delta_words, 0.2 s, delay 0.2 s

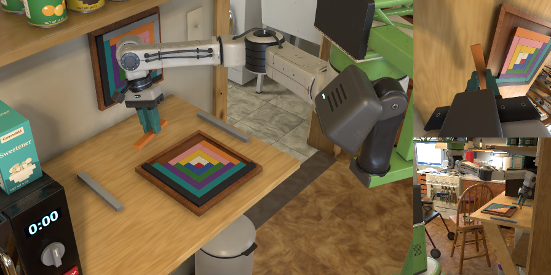R -151 847 1178, 20 96 -20, 89 -26 -37, 19. Base. Camera 1921, 0 60 80, 100 0 0

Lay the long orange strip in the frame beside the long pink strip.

R right 47 down 4 near 6 tipaway 2 cw 20 tipright 7 close 19 B500500500
